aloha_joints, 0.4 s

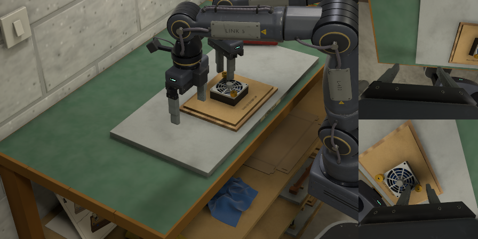R joints -55 63 -27 50 9 83 141, 481 166 84, 0 0 -100, 97 -24 0, 40. L joints 9 0 -19 84 -18 87 -19, 333 470 190, 0 0 -100, 17 -99 0, 100. Torso joints 424. Base. Camera -466 1275 986, 58 -56 -59, -71 -70 -4
[0.161, -0.003, -0.339, 1.463, -0.308, 1.512, -0.340, 0.91, -0.959, 1.098, -0.472, 0.872, 0.148, 1.457, 2.460, 0.37, 0.424, 0.000, 0.000, 0.000]

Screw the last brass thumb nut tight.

[0.160, -0.004, -0.338, 1.464, -0.308, 1.512, -0.339, 0.91, -0.981, 0.974, -0.490, 0.903, 0.123, 1.546, 2.441, 0.37, 0.424, 0.000, 0.000, 0.000]
